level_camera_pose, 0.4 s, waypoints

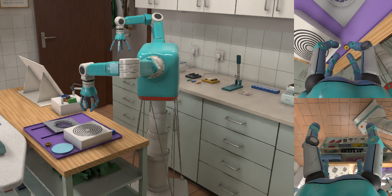R -199 422 2394, 0 100 0, -9 0 -100, 126, tips 0 -73 123, 72 0 123, 0 72 123, -72 0 123. L -298 590 1561, -1 100 1, -58 -1 82, 33, tips 0 24 122, 22 0 122, 0 -22 122, -23 0 122. Base. Camera 710, 0 32 95, 100 -1 0
R450605849500600500491500400126t500500500i500500500m500500500r500500500 L425648640499600501442499582033t500500500i500500500m500500500r500500500 B500500500

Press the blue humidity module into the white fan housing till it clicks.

R450606849 L442653630500600501409500542039t500502501i504500502m500495502r496500502
